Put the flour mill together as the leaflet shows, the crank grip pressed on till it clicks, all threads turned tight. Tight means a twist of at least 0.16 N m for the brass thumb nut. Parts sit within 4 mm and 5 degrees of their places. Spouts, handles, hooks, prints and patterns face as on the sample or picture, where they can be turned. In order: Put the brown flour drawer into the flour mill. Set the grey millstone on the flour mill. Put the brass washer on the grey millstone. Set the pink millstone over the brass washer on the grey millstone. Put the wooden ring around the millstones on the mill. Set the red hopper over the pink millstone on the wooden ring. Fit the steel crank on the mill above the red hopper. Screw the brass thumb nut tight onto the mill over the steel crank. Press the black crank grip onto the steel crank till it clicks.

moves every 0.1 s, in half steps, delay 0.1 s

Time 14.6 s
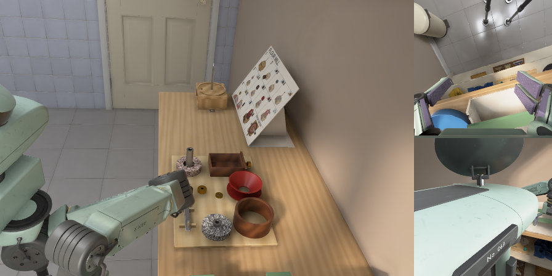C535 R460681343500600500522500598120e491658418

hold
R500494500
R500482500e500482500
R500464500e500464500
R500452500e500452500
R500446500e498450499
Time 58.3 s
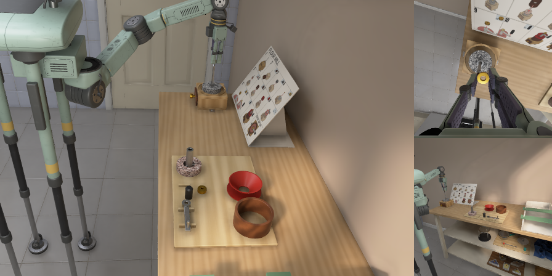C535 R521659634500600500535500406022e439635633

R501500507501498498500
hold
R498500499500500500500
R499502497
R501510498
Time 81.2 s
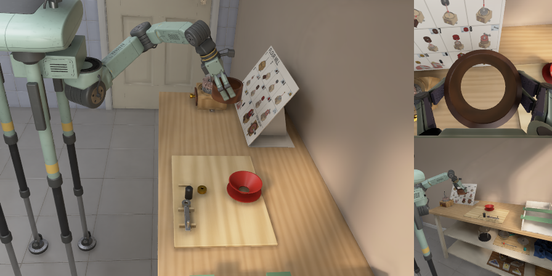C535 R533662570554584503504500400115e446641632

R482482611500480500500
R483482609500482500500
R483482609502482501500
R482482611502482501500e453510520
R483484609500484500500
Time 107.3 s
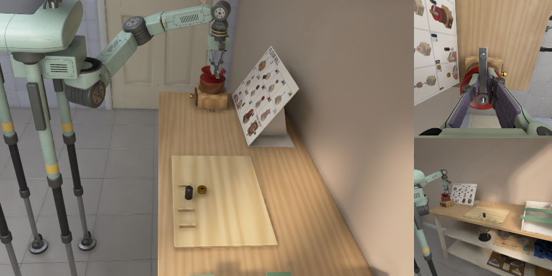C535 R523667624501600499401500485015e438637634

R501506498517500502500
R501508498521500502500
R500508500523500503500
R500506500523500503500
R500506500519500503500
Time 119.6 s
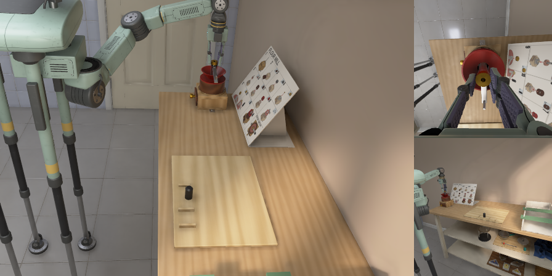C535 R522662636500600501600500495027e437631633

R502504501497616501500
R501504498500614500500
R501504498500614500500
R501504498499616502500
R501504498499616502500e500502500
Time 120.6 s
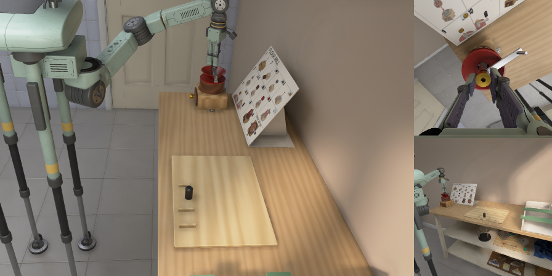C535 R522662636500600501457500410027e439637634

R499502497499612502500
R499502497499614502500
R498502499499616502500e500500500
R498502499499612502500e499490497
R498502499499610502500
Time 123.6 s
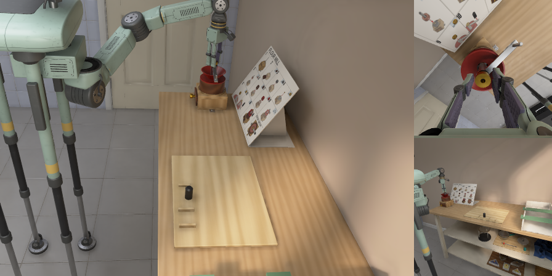C535 R522663636499600500438499421038e437631633

R500500500502388501500
R500500500501392498500
R500500500501388498500e495492497
R500498500500388500500e500500500
R503500499500388500500
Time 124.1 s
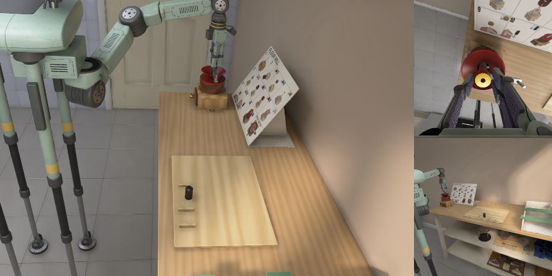C535 R522663636500600500535500406038e435626631

R500500500500388500500e501502503
R498500499500390500500
R500500500500390500500e498498499
R500500500502388501500e502504501
R500500500502390501500
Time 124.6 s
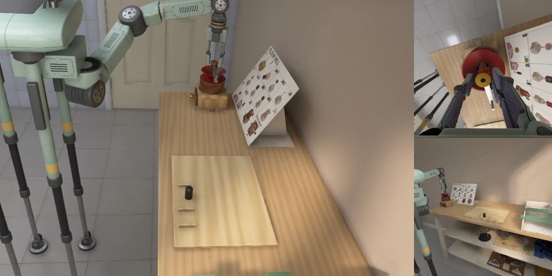C535 R522663636500600500600500492038e435625630

R500500500500388500500e500502500
R500500500501388498500e499504502
R500500500501394498500
R500500500500436500500
R500500500500476500500
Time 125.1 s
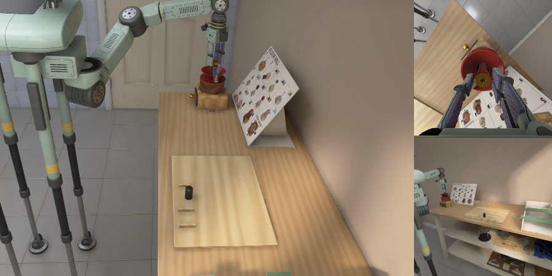C535 R522663636500600500567500574038e435626630

hold
R500500500500500500462
hold
hold
hold
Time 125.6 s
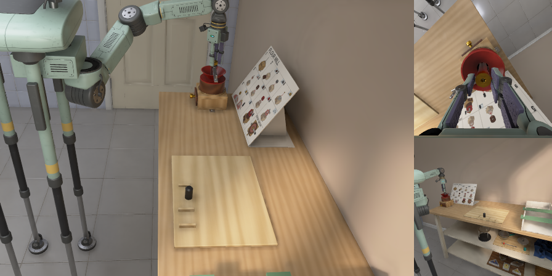C535 R522663636500600500552500586033e435625630

hold
hold
hold
hold
hold
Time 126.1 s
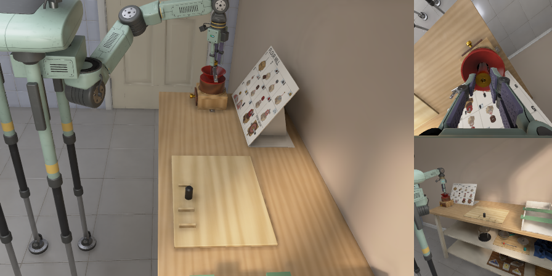C535 R522663635500600500552500586028e435625630

hold
R500500500500546500500
R500500500500590500500
R500500500500608500500
R500500500500612500500
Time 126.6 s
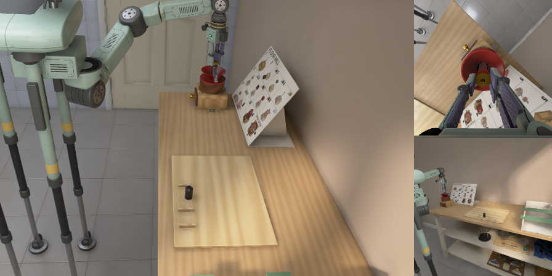C535 R522663635500600500576500565028e435626631

R500500500499612502500
R500500500499614502500
R500500500500610500500
R500500500499610502500
R502500501499612502500
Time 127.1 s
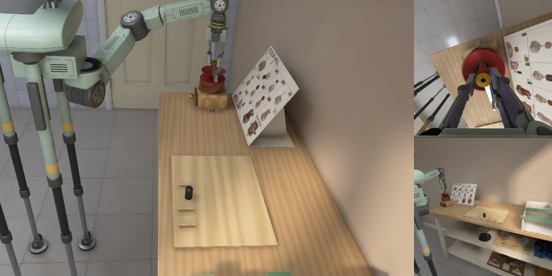C535 R522663636500600500598500479028e436631633

R501500498500612500500
R501500498500612500500
R501500498499612502500
R501500498499612502500
R501500498500612500500
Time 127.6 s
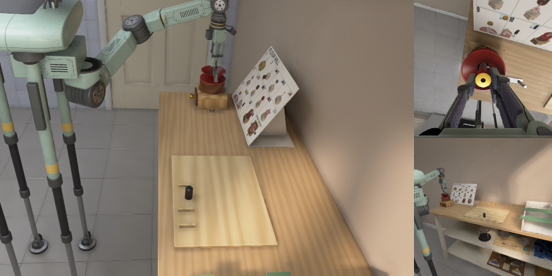C535 R522663636500600500533500406028e438635634

R501500498500612500500e500498500
R501500498499614502500
R501500498499614502500
R501500498499610502500
R501500498497610501500e495492497
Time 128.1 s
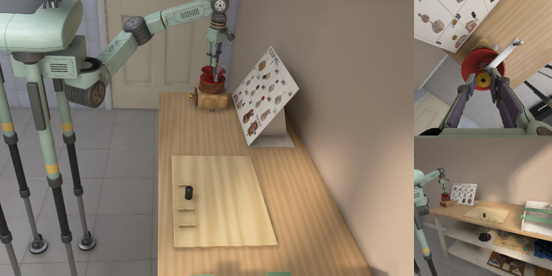C535 R522663636499600501429500430028e439637634

R499500497497614501500
R498500499499610502500
R498500499499612502500
R498500499499612502500e499492497
R498500499499614502500
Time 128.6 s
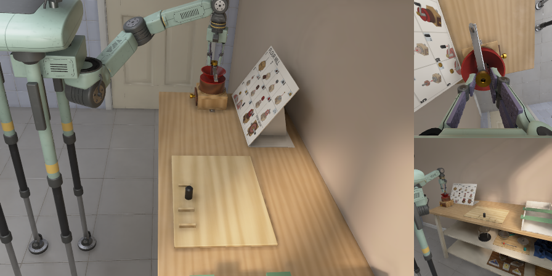C535 R522663636500600501403500523028e439637635

R498500499499614502500
R500500500499606502500
R500500500501566503500
R500500500501526503500
hold
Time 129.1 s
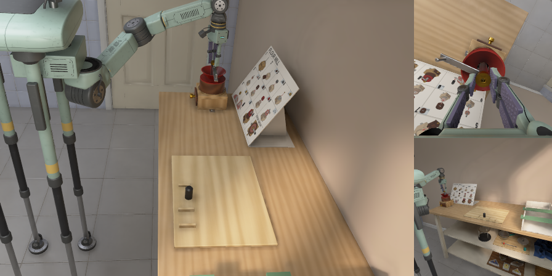C535 R522663636500600500455500589028e439638635

hold
R500500500500500500510
hold
hold
hold
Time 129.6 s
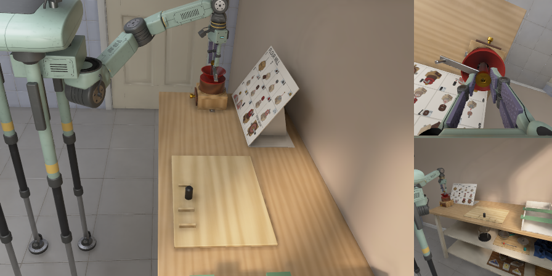C535 R522663636500600500459500591031e439638635

R500500500502492501500
R500500500502454501500
R500500500500412500500e493484496
R500500500500390500500
R500500500500388500500
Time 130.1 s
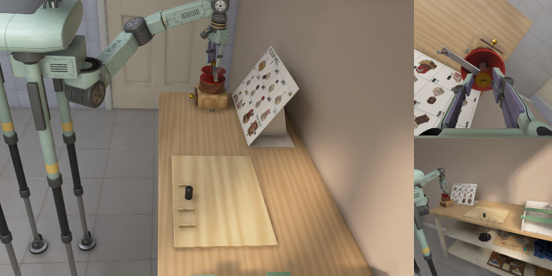C535 R522663635499600501440499580038e439636634

R500500500500388500500
R499500502501388498500
R498498499501390498500
R498500499500388500500
R500500500500388500500
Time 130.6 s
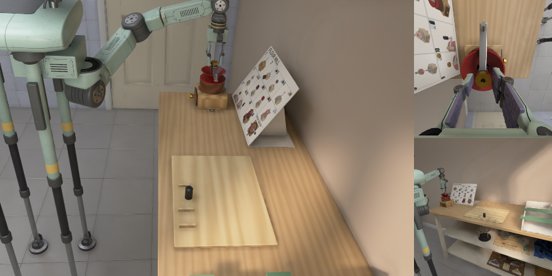C535 R522663636500600500402500481038e437632633

R502500501500386500500
R500500500500388500500
R500500500500388500500
R500500500502388501500
R500500500502388501500
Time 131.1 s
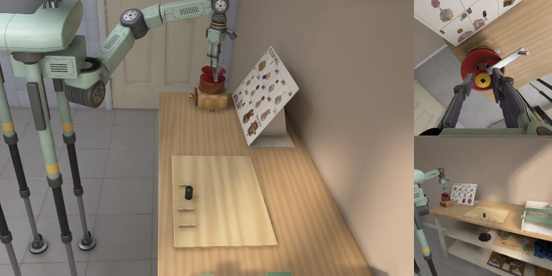C535 R522663636499600500465499406038e436628632

R500498500501390498500e496494498
R500500500501390498500
R500500500500388500500e501506503
R500500500500390500500
R500500500500390500500e500498500
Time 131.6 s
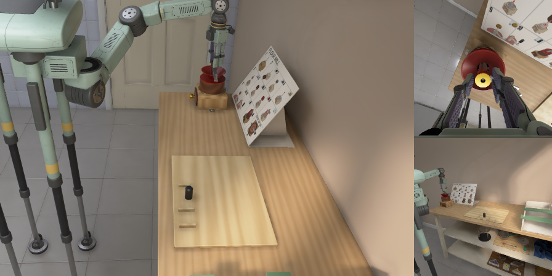C535 R522663636500600500562500422038e435626631

R500500500502386501500e502504501
R500500500500388500500
R500502500500388500500e499502502
R500500500502388501500e500502500
R501500498502388501500
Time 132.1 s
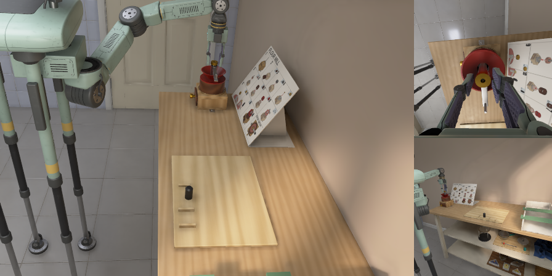C535 R522663636499600500599501512038e435626631

R500500500501388498500
R500498500501394498500
R499498502500434500500
R500500500500474500500
hold
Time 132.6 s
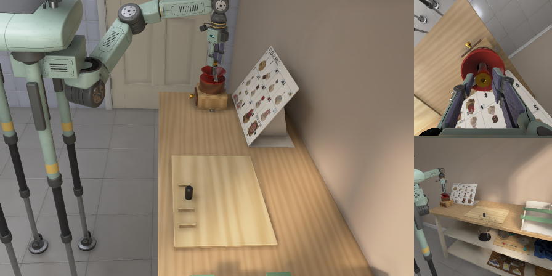C535 R522663636500600500553500585038e434623629

R500500500500500500462
hold
hold
hold
hold
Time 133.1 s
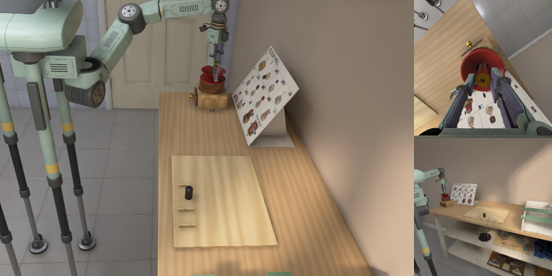C535 R522663636499600500551500586028e434623629

hold
hold
hold
hold
hold
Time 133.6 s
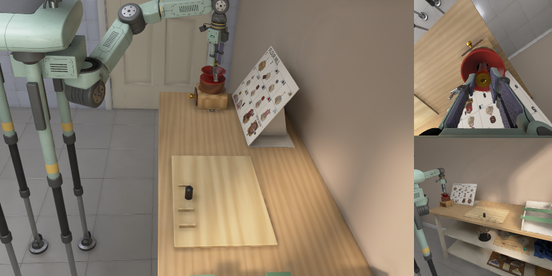C535 R522663636499600500552500586028e434623629

R500500500500546500500
R500500500500590500500
R500500500500610500500
R500500500500612500500
R500500500499614502500
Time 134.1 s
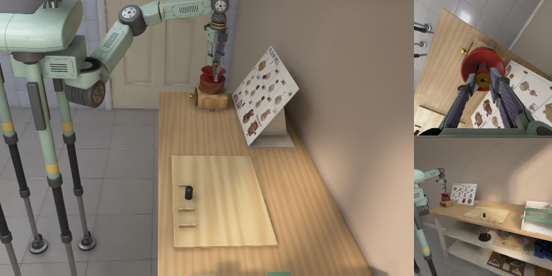C535 R522663636500600501581500558028e435625630

R500500500499612502500
R500500500499612502500
R500500500499614502500
R500500500499612502500
R500500500499610502500
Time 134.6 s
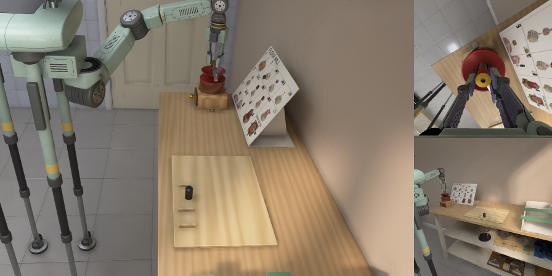C535 R522663636500600501587500451028e436630633

R500500500499610502500
R500500500499612502500
R501500498499614502500
R501500498500614500500
R501500498500612500500
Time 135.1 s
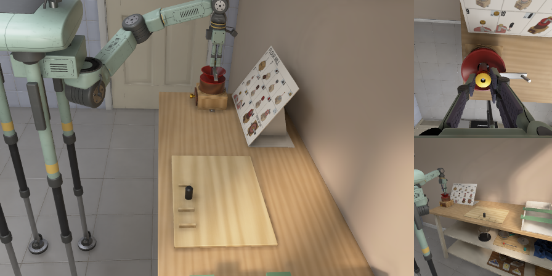C535 R522663636500600500505500400027e438635634

R501500498497612501500
R501500498497612501500e501498498
R501500498499612502500
R500500500499612502500
R500500500497612501500
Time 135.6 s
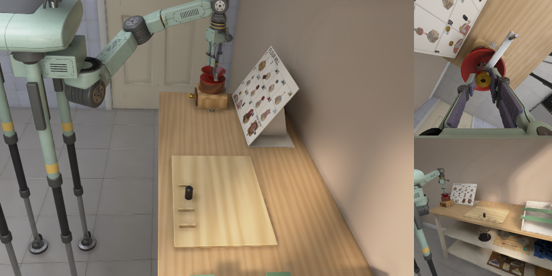C535 R522663636500600501423500436027e438636634

R500500500499612502500e499492497
R501500498499614502500
R501500498499610502500
R500500500499610502500
R500500500499612502500e500490496
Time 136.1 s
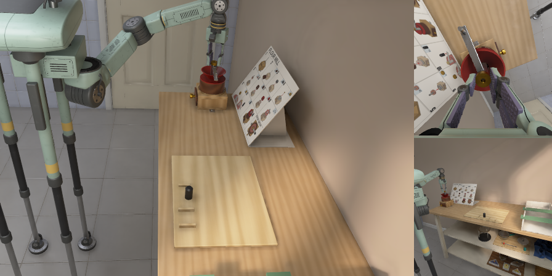C535 R522663636500600500409500541027e438637635

R500500500501606503500
R500500500501568503500
R500500500499528502500
hold
R500500500502500501500
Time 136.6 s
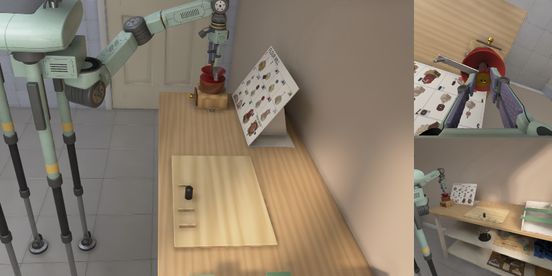C535 R522663636499600500457500590027e439637635

R500500500502500501510
hold
hold
hold
R500500500500492500500
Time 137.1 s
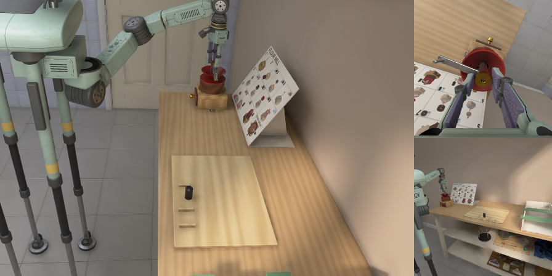C535 R522663636499600500458499591038e439636634

R500500500500454500500
R500500500500412500500
R498500499501392498500
R498498499501390498500e488480496
R500500500500390500500
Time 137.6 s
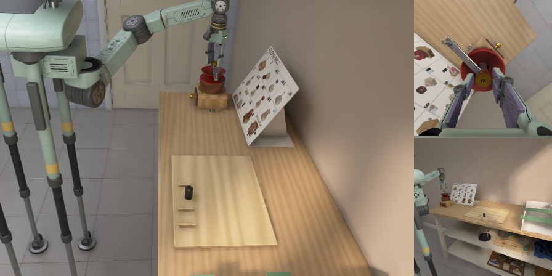C535 R522663635499600500418499557038e438635634

R500500500500388500500
R502500501500390500500
R499498502500388500500
R500500500500386500500
R500500500500390500500
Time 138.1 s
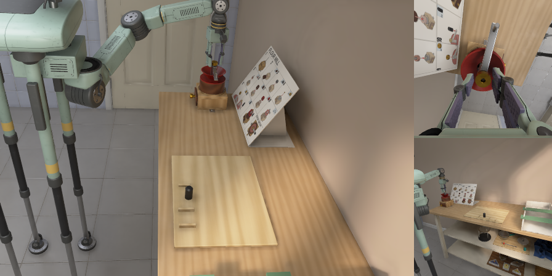C535 R522663636499600500405499469038e436630632

R500500500502386501500
R500500500503388499500
R501500498501388498500e496494498
R500500500500388500500
R500500500500386500500e500502500
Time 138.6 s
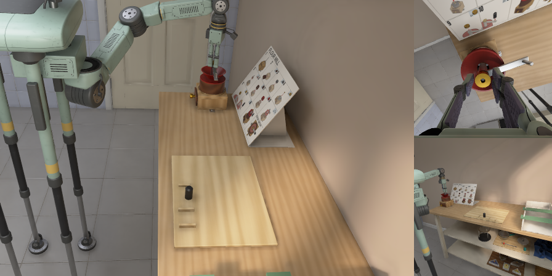C535 R522663635500600500485500401038e435626631

R500500500501390498500e498502504
R500500500501388498500
R500500500500388500500e502502501
R500500500500388500500
R500500500500388500500e501498498
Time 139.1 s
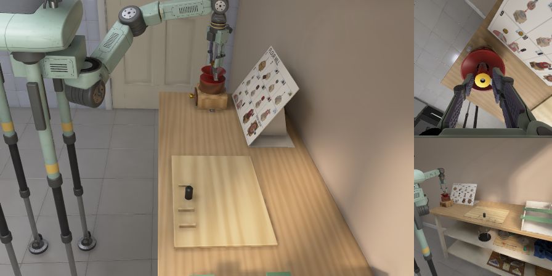C535 R522663635500600500577500436038e435626631

R500498500500388500500e502504501
R500500500500390500500
R500502500500388500500e502500501
R500500500502388501500e502502501
R500500500502388501500
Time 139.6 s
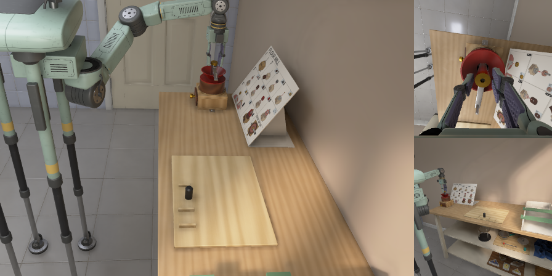C535 R522663636500600500597500522038e435626631

R500500500500398500500
R500498500500434500500
hold
hold
R500502500500500500462
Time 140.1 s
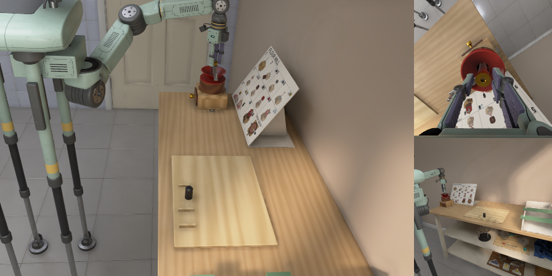C535 R522663636499600500551500586038e435624629

hold
hold
hold
hold
hold
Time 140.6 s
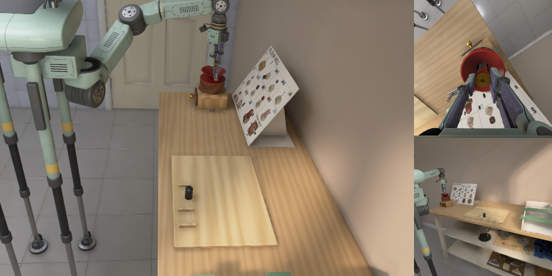C535 R522663636499600500551500586028e435624629

hold
hold
hold
hold
R500500500500546500500
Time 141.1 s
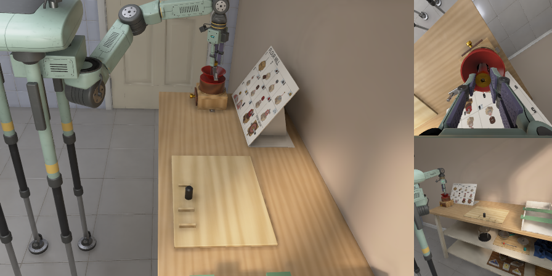C535 R522663636499600500551500586028e435624629

R500500500500592500500
R500500500498610499500
R500500500498610499500
R500500500500614500500
R500500500499612502500
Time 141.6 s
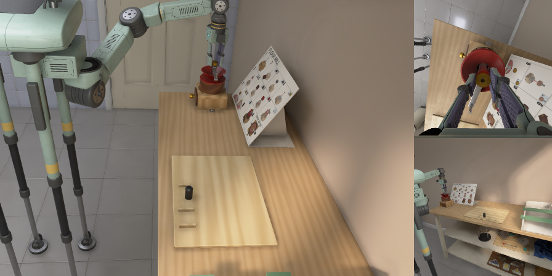C535 R522663636500600500592500540027e435627631

R500500500499612502500
R500500500499610502500
R500500500499614502500
R500500500499610502500
R500500500499610502500
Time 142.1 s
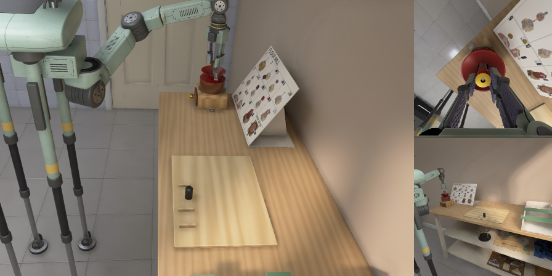C535 R522663636500600500575500434027e436632633

R500500500499614502500
R500500500499612502500
R500500500499612502500
R500500500500612500500
R501500498500610500500e500498500
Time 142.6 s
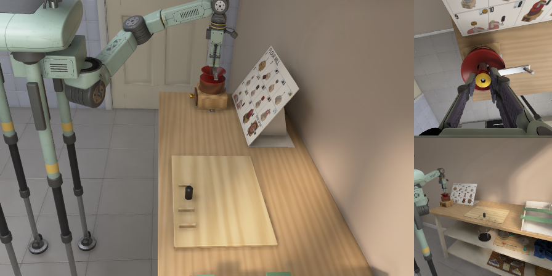C535 R522663636499600500483500401027e438636634

R500500500499614502500
R500500500499612502500
R500500500499610502500
R500500500499610502500e497492496
R500500500499612502500
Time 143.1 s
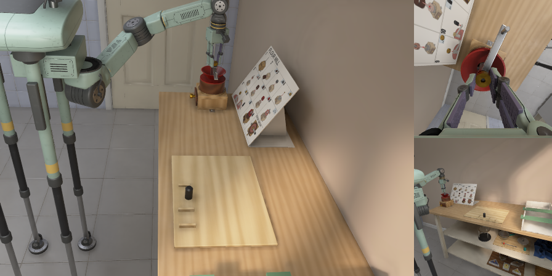C535 R522663636500600501412500453027e439638635

R500500500499612502500
R500500500499612502500
R500500500499614502500e500490496
R500500500499612502500
R500500500499606502500
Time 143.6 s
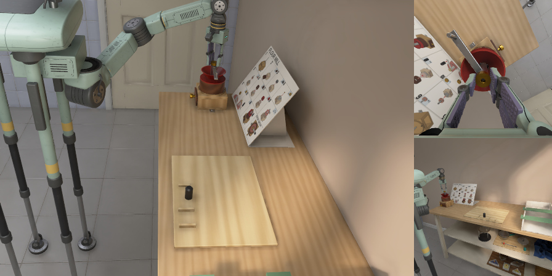C535 R522664636500600500419500559027e438637635

R500500500501566503500
hold
hold
hold
R500500500501500503510
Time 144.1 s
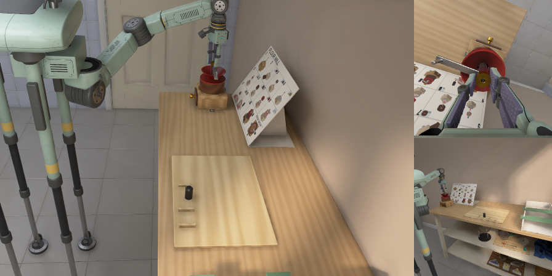C535 R522664636500600500458500591027e439637635

hold
hold
R500500500500500500500
hold
hold
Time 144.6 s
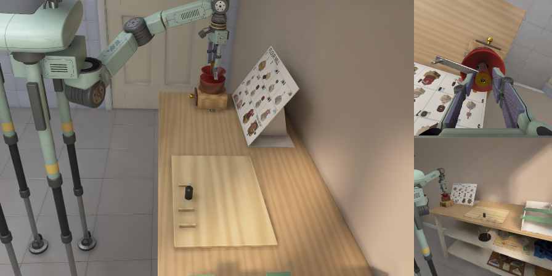C535 R522664636499600500458500591037e439637635

R500500500500476500500
R500500500500432500500
R500500500500402500500e491480495
R500500500502390501500
R498498499503388499500
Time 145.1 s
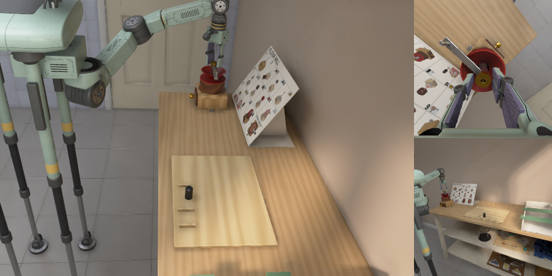C535 R522664636499600500419499559037e438636634

R500500500501386498500
R499500502500390500500
R500500500500388500500
R500500500500390500500
R500498500501390498500
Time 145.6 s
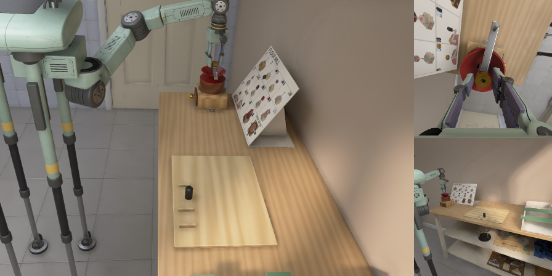C535 R522664635499600500408499461037e437631633

R500500500500390500500
R501500498500388500500
R500500500500388500500
R500498500502388501500e499496497
R500500500503388499500
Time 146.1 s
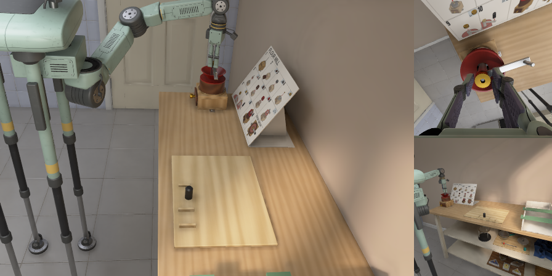C535 R522664636499600500485500401037e435626631

R500502500501388498500e496500503
R500500500500388500500e499504502
R500500500500388500500
R500500500500386500500e500502500
R500498500500386500500
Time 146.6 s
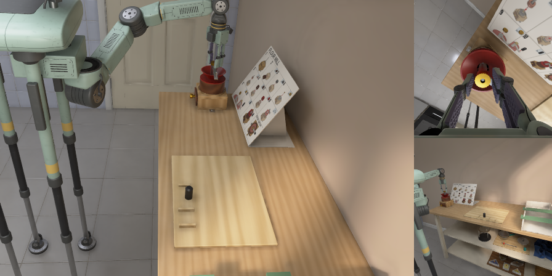C535 R522664636499600500569500428037e435626631

R500500500500388500500e498498499
R500500500502390501500e501504503
R500500500502390501500
R500500500501388498500e499500502
R500500500501390498500e500506504
